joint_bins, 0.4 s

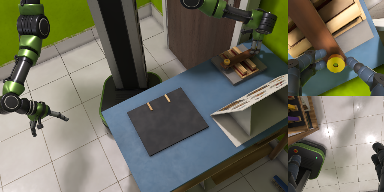R joints 7 28 56 34 -104 59, 597 -220 136, 3 0 -100, 45 -89 1, 126, tips 0 -75 146, 12 74 147, -12 74 147. L joints 78 27 49 -40 -82 -77, 124 744 84, 0 0 -100, -99 14 0, 36, tips 0 27 145, 12 -26 146, -12 -26 147. Torso joints 786. Base. Camera 1111 341 1122, -55 -12 -82, -5 99 -11

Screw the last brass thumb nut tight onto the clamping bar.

128 127 130 128 127 128 255 128 128 128 128 128 128 128 128 128 128 129 127 128 129 128 73 128 128 128 128 128 128 128 128 128 128 128 128 128
